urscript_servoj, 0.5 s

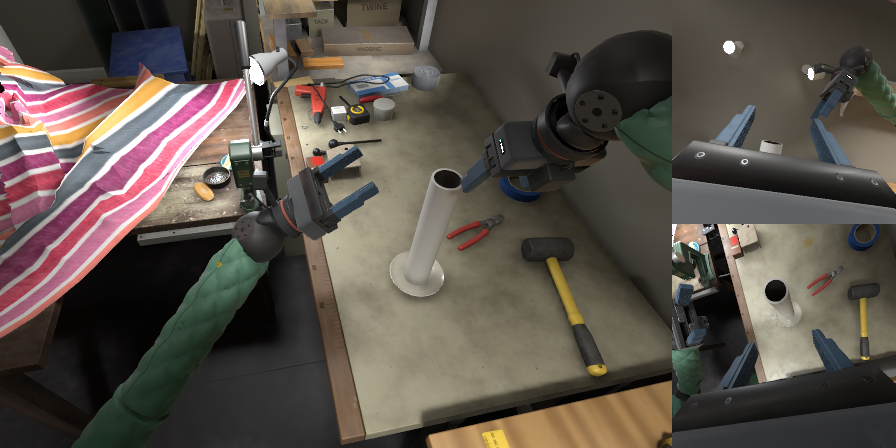R joints 89 37 -79 110 81 -77 -148, 771 -10 402, 29 31 -91, 67 -74 -4, 76. L joints 6 12 -2 119 -66 28 -80, 730 179 352, 61 -56 55, -68 -74 0, 77. Torso joints 744. Camera 318 -35 761, 55 34 -76, 55 -83 3
servoj([1.5463, 0.6395, -1.3797, 1.9240, 1.4092, -1.3479, -2.5791]) # right
rq_move(78) # right
servoj([0.1068, 0.2021, -0.0275, 2.0783, -1.1572, 0.4912, -1.3977]) # left
rq_move(77) # left
set_torso([0.744])

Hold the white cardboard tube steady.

halt
